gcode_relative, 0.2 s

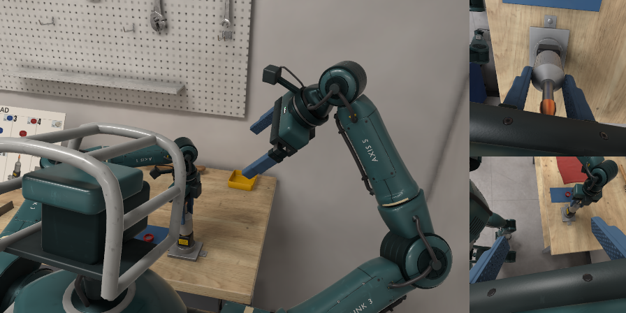R 321 -155 491, 15 67 -73, 94 12 31, 110. L 535 76 135, 0 0 -100, 100 -8 0, 41. Base. Camera -321 -284 811, 86 22 -46, 27 -96 4

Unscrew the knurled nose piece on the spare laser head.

T2 G91 G1 X-0.2 Y0.6 Z0.1 A0.0 B0.0 C6.5 S51.0
